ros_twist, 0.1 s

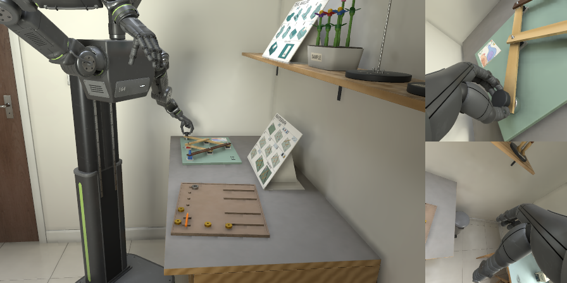R 453 -305 582, 0 0 -100, 100 0 0, 81, tips 13 -10 103, 18 89 104, 3 90 105, -11 90 102, -24 88 86. L -83 699 59, 0 1 -100, -81 -59 0, 25, tips 13 -20 104, 21 -57 105, 5 -57 105, -8 -35 47, -18 -35 43. Base. Camera 1067 -1019 657, -46 83 -30, 87 50 3

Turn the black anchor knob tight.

right_twist: {linear: {x: 0.000, y: 0.000, z: 0.000}, angular: {x: 0.00, y: 0.00, z: 0.00}}
right_gripper: {position: 0.081}
right_thumb: {thumb_x: 0.000, thumb_y: 0.000, thumb_z: 0.000}
right_index: {index_x: 0.000, index_y: 0.000, index_z: 0.000}
right_middle: {middle_x: 0.000, middle_y: 0.000, middle_z: 0.000}
right_ring: {ring_x: 0.000, ring_y: 0.000, ring_z: 0.000}
right_little: {little_x: 0.000, little_y: 0.000, little_z: 0.000}
left_twist: {linear: {x: 0.000, y: 0.000, z: 0.000}, angular: {x: 0.00, y: 0.00, z: 0.00}}
left_gripper: {position: 0.010}
left_thumb: {thumb_x: -0.007, thumb_y: 0.030, thumb_z: 0.011}
left_index: {index_x: 0.003, index_y: -0.020, index_z: 0.008}
left_middle: {middle_x: 0.000, middle_y: -0.013, middle_z: 0.003}
left_ring: {ring_x: 0.000, ring_y: 0.000, ring_z: 0.000}
left_little: {little_x: 0.000, little_y: 0.000, little_z: 0.000}
cmd_vel: {linear: {x: 0.000, y: 0.000}, angular: {z: 0.00}}
